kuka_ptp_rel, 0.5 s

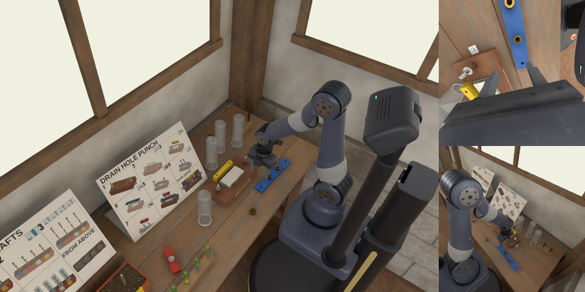R joints 0 21 118 1 41 -90, 361 0 84, 1 1 -100, -100 2 -1, 62. Torso joints 475. Base. Camera -74 888 1267, 41 -55 -73, -79 -61 2

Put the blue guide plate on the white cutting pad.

PTP_REL {A1 15.21, A2 1.51, A3 3.80, A4 0.01, A5 -5.58, A6 -13.81}
